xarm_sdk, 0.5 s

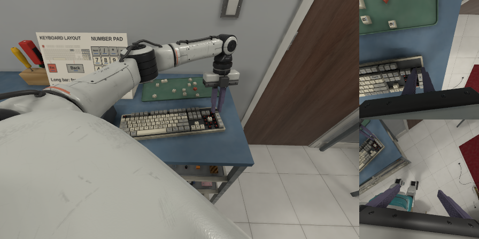R 314 -200 1265, 0 0 -100, 0 -100 0, 128. L 577 227 893, -15 -17 -97, 75 -66 1, 17. Base. Head 41 49. Camera 129 52 1338, 50 44 -75, 66 -75 0
right.set_servo_cartesian([314.3, -199.8, 1265.2, -180.0, 0.0, 0.0])
right.set_gripper_position(850)
left.set_servo_cartesian([577.1, 226.5, 892.7, 179.6, 13.2, 48.3])
left.set_gripper_position(113)
base.move(0.0, 0.0, 0.0)
head.move(41.2, 48.7)

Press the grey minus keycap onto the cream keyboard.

right.set_servo_cartesian([314.4, -200.0, 1265.1, -180.0, 0.0, 0.0])
left.set_servo_cartesian([577.2, 226.6, 890.6, 179.6, 13.1, 48.3])
left.set_gripper_position(212)
base.move(0.2, -0.1, 0.0)
